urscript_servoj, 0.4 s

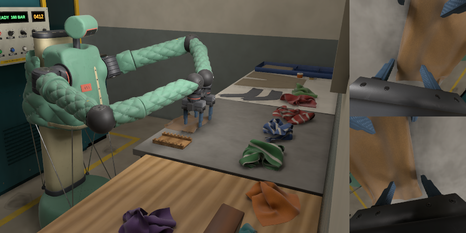R joints 83 21 -77 95 -96 101 160, 775 55 830, 0 0 -100, 100 4 0, 68. L joints 113 41 -117 105 104 -76 -29, 770 181 829, -1 0 -100, -100 -5 1, 68. Torso joints 458. Base. Camera 1479 -1346 1393, -47 82 -32, 86 51 2
servoj([1.4528, 0.3703, -1.3452, 1.6645, -1.6742, 1.7590, 2.8005]) # right
rq_move(97) # right
servoj([1.9760, 0.7155, -2.0340, 1.8311, 1.8165, -1.3183, -0.5079]) # left
rq_move(97) # left
set_torso([0.458])
set_base([0.000, 0.000, 0.0000])

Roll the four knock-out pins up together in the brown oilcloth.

servoj([1.4382, 0.3717, -1.3547, 1.6673, -1.6882, 1.7471, 2.8005]) # right
rq_move(107) # right
servoj([1.9569, 0.7157, -2.0371, 1.8323, 1.8008, -1.3043, -0.5034]) # left
rq_move(106) # left
